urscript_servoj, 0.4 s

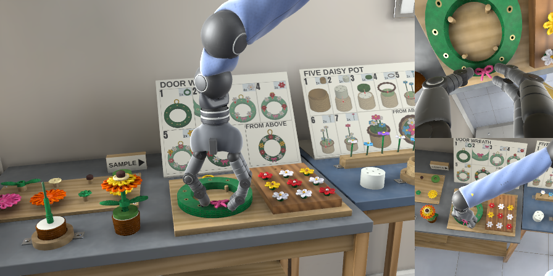R joints 120 -7 -114 104 -57 22 -34, 584 250 58, 0 -1 -100, -58 -82 1, 41, tips 0 -33 177, 15 32 178, -15 30 178. Torso joints 493. Camera -99 582 442, 87 -40 -30, -43 -90 -5
servoj([2.0880, -0.1196, -1.9936, 1.8195, -0.9875, 0.3832, -0.5851])
rq_move(186)
set_thumb([0.000, -0.033, 0.177])
set_index([0.015, 0.032, 0.178])
set_middle([-0.015, 0.030, 0.178])
set_torso([0.493])

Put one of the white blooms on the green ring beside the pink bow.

servoj([2.0995, -0.1133, -1.9828, 1.8215, -0.9950, 0.3965, -0.5822])
rq_move(183)
set_index([0.015, 0.031, 0.178])
set_middle([-0.015, 0.031, 0.178])
